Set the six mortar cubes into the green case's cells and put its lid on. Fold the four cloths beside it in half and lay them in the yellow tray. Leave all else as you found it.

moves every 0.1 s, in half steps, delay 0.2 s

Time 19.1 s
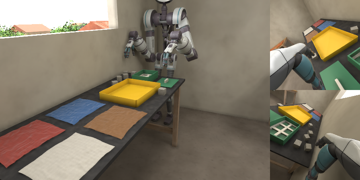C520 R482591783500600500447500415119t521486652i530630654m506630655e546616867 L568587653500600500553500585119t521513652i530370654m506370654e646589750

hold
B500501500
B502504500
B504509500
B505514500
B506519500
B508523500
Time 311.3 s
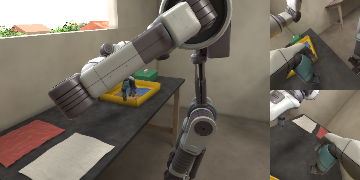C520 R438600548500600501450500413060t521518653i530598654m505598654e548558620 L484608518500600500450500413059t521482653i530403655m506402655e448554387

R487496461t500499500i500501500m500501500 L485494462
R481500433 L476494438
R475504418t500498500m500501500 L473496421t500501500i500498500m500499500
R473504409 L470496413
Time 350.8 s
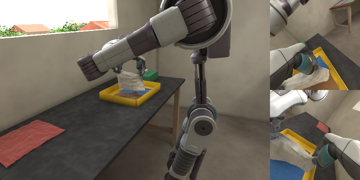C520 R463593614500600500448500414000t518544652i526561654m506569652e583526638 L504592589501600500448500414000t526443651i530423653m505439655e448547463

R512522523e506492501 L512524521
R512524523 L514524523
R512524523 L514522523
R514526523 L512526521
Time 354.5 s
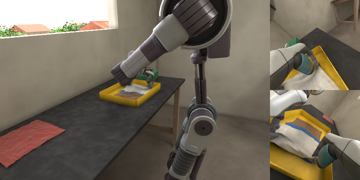C520 R482632649500600500448500414000t518544652i526561654m506568652e587534636 L524631624500600500448500414000t526443651i530423653m505439655e482565494

R503502507 L505502507
R501502504
R501500504 L502500502
hold
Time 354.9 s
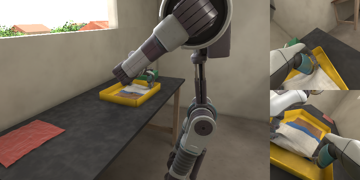C520 R483632650500600500449500414000t518544652i526561654m506568652e587534636 L525631625500600500448500414000t526443651i530423653m505439655e484565495

hold
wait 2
Rt506519494i503487495m500499500 Lt497489495i499507499m501505497
Rt505510498i503498498m500501501 Lt496500499i499507500m501498498
Rt503500501i503511501m500505503 Lt495512502i500504502m500489500
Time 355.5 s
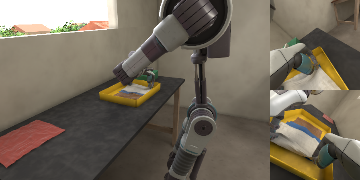C520 R483632651500600500449500414000t518544652i526561654m506568652e587534636 L525631626500600500448500414000t526443651i530423653m505439655e484564496

Rt502497501i501514501m500505502 Lt495515502m500487500
Rt502495501i501512499m500504501 Lt494515502m500487501
Ri500506500 Lt498507501m500491501
Ri500501500 Lt499501501m500498501
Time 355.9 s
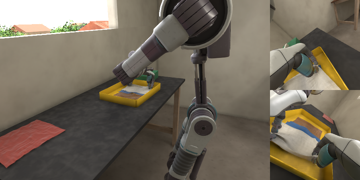C520 R483632651500600500449500414008t521544653i530572655m506573654e587534636 L525631626500600500448500414007t522455653i530426655m506429654e484564496

Rt500499500m500501500 Lt501500500i500499500
Rt500497500i500501500m500502500 Lt501501500i500497500m500499500
Lm500499500
Rt500498500
Rm500501500
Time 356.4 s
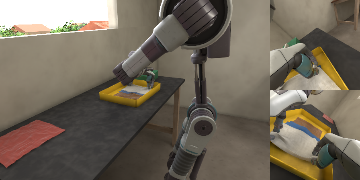C520 R483632651500600500449500414014t521541653i530575655m506575654e587534636 L525631626500600500448500414014t521459654i530426655m506424655e484565496

R500492500t500498500i500503500m500503500 L502494502t500503500i500497500m500498500
R502482502t500499500i500501500m500501500 L502484502t500500499i500500499m500501500
R503466505t500496500i500504500m500504500 L503468505t500503500i500497500m500497500
R503454505t500499500i500501500m500501500e511468508 L503454505t500501500i499500500m500499500
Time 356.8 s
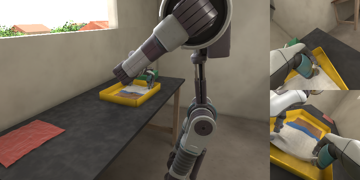C520 R483632651500600500449500414018t521539653i530577655m506577654e587534636 L525631626500600500448500414017t522461654i530423655m506423655e484564496

R500448500t500496500i500504500m500504500 L502448500t500504500i500496500m500496500
R497450493t500499500i500501500m500501500 L497450493t500501500i500499500m500499500
R492460480t500496500i500504500m500504500 L491456482t500504500i500496500m500497500
R485462473t500499500i500501500m500501500 L483460472t500501500i500499500m500499500
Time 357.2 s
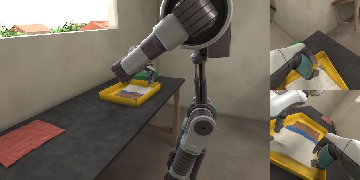C520 R484621652500600500448500414025t521535653i530581655m506581654e589528637 L526621626500600500448500414023t521464653i530421655m506420655e482561497

R480462466t500496500i500504500m500504500 L480464466t500504500i500496500m500496500e459488471
R479464461t501499500i500501500m500501500 L479466463t500501500i501500500m500499500
R479464461t501496500i500504500m500504500 L479464463t500504500i500497500m500496500
R481464464t500499500i500501500m500501500 L479464463t500501500i500499500m500499500
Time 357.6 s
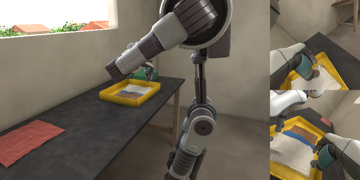C520 R480613645500600500448501414031t521533653i530584655m506584654e590524638 L522612620500600500448500414029t521466653i530417655m506417655e475559492

R480464466t500496500i500503500m500504500 L479464463t500504500i500496500m500496500
R481466464t500499500i500501500m500501500 L481466464t500501500i500499500m500500499
R482470466t500496500i500504500m500504500 L482470466t500504500i500497500m500497500
R483474472t500499500i500501500m501500500 L483474470t500501500i500499500m500499500e468476477
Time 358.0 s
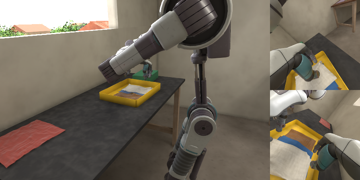C520 R476605637500600500448500414037t521530653i530587655m505587654e590522639 L518605612500600500448500414034t521469653i530415655m506414655e467557485

R488480479t500496500i500503500m500503500 L488480479t500504500i500496500m500496500e471472484
R493486486t500495500i500504500m500505500 L490486488t500506500i500494500m500494500
R497494493t500495500 L497494493i500494500m500494500
Ri500503500m500503500
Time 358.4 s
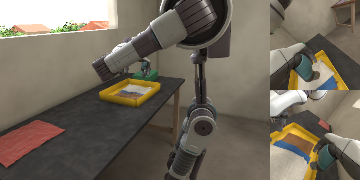C520 R473600632500600500448500414042t521527653i530589655m506589654e590522639 L515599607500600500448500414040t521472653i530412655m506412654e461553480

hold
hold
R486502487 L486500487i500501500m500501500
R471502474t500499500i500501500 L471500474i499500500m500499500
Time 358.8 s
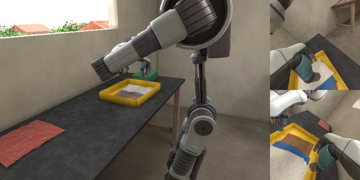C520 R472600631500600500448500414050t521523653i530593655m506593655e590522639 L514599606500600500448500414049t521476653i530407655m506407655e460553479

R451502458 L449502457
R437500447t500499500m500501500e450532494 L437502447t500501500i500499500e463492440
R432500440t500498500i500501500 L432502442t500502500i500498500m500499500e447464437
R432498442502498500500m500502500 L432500442500500500500e449460437
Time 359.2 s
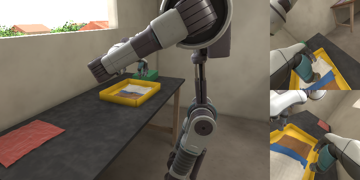C520 R467600627500600500448500414051t521523653i530594655m506593655e585526638 L509599601500600500448500414050t521477653i529407655m506406655e457553474

R436500443t500498500i500502500m500502500 L432500444t501502500i500498500m500498500e462478433
R436500443 L436502444m500499500
R434500442t501498500i500502500m500502500 L434500444t500502500i500498500m500498500
R434502442m500501500 L434500442
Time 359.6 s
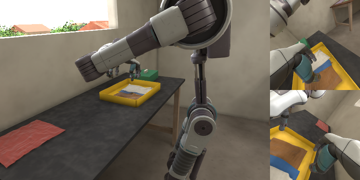C520 R450600613501600500449501414055t521521653i530595655m506596655e572533636 L492599587500600501448501414053t521479653i529405655m506405655e447547460

R434500444t500498500i500502500m500502500 L432502442498498500500t500503500i500498500m500498500
R434500442m500501500 L434502444t500501500
R434500442t500498500i500502500m500502500 L434500444t500503500i500498500m500498500e484488438
R434502442m500501500 L434500444t500501500m500499500e484488438
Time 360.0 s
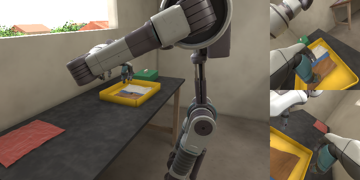C520 R436600600500600500449501414058t521519653i530597655m506597655e559540632 L478599575500600500449500414058t521481653i530403655m506403655e442547445

R434502442t500497500i500502500m500502500 L432502444t500503500i500497500m500498500e488490438
R434504442t500499500m500501500 L432506442t500501500i500499500e492494439
R432504444500498502500t500498500i500502500m500502500 L432506444t500503500i500498500m500497500e495494442
R434508444 L434508444t500501500m500499500e497496444
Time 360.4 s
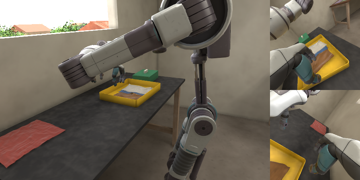C520 R422601588501600500449501414062t521517653i530599655m506599655e544545626 L464599563500600500449500414062t521483653i530401655m505401655e439545432

R434514444t500498500i500502500m500502500 L435514446500498500500t500502500i500498500m500498500e498498449
R433516446 L433516446
R433518446t500498500i500502500m500502500 L433518446t500502500i500498500m500498500
R433518446e434504454 L433520446i500499500
